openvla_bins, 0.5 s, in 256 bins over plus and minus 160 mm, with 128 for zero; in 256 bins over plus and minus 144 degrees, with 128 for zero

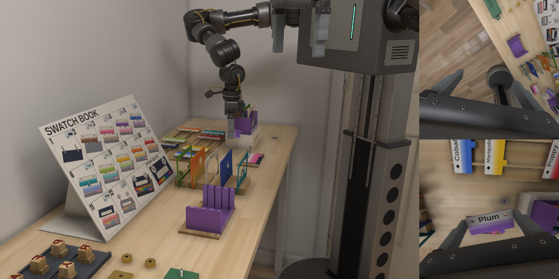R 79 -32 1404, 0 95 30, 6 -30 95, 100. L 166 -173 728, 0 95 30, -44 -27 86, 110. Base. Camera 494, 0 -95 -30

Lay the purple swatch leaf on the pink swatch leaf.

174 157 113 128 138 132 224 128 128 128 128 128 128 255 128 128 128
